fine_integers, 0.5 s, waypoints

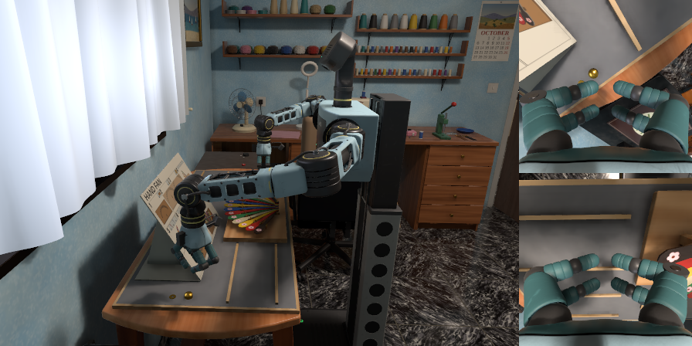R 322 -335 112, 0 1 -100, 0 100 1, 13, tips 19 -15 109, 19 14 109, -19 15 109, -19 -15 109. L 479 461 106, 0 0 -100, -77 64 0, 16, tips 19 16 109, 19 -16 109, -19 -16 109, -19 16 109. Base. Camera 290 1299 662, 3 -95 -32, -100 -3 1
32227,-33523,11191,19,31405,94,1280,1857,-1453,10887,1857,1447,10906,-1857,1469,10935,-1857,-1482,10869,47892,46136,10559,-13291,28445,43,1564,1856,1625,10910,1857,-1559,10867,-1857,-1600,10907,-1857,1605,10906,0,0,0

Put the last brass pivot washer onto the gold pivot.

32444,-33030,11311,-2,31417,26,1305,1857,-1446,10881,1857,1469,10920,-1857,1488,10949,-1857,-1431,10883,48071,46624,10163,-13317,28474,-1,1576,1856,1568,10900,1857,-1568,10858,-1857,-1608,10898,-1857,1563,10891,9,-6,5
